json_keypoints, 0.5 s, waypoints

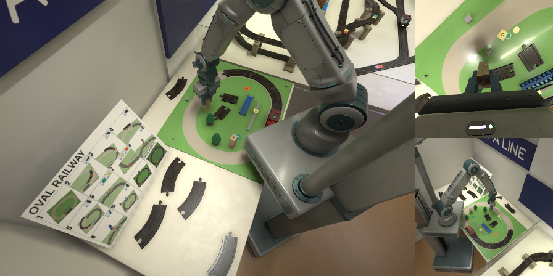R 447 238 897, 0 0 -100, 20 -98 0, 23. Base. Camera -109 516 1617, 45 -23 -86, -43 -90 2
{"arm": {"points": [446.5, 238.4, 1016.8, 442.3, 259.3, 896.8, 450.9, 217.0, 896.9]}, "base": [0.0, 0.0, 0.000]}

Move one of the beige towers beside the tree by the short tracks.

{"arm": {"points": [439.8, 244.9, 1002.4, 436.4, 261.7, 882.4, 443.1, 228.0, 882.4]}}
